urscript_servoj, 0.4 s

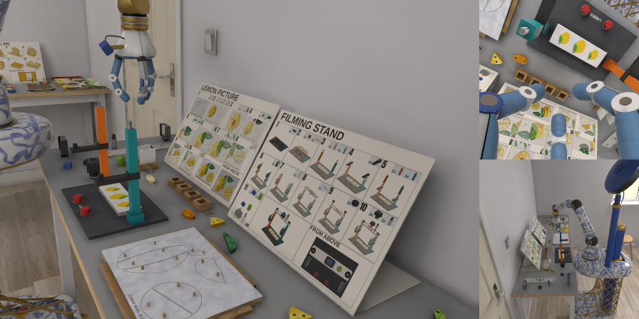R joints 30 22 -21 94 10 67 -144, 378 -330 295, 0 3 -100, 0 100 3, 35, tips 0 -25 146, 22 12 146, -23 13 146. Torso joints 590. Base. Camera 79 -1246 476, 51 79 -33, 85 -53 4
servoj([0.5276, 0.3907, -0.3729, 1.6402, 0.1701, 1.1640, -2.5129])
rq_move(192)
set_thumb([0.000, -0.025, 0.146])
set_index([0.022, 0.012, 0.146])
set_middle([-0.023, 0.013, 0.146])
set_torso([0.590])
set_base([0.000, 0.000, 0.0000])

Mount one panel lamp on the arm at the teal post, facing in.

servoj([0.3215, 0.3699, -0.2927, 1.7629, 0.1592, 1.0576, -2.2447])
rq_move(191)
set_index([0.023, 0.013, 0.146])
set_base([0.000, 0.000, -0.0002])
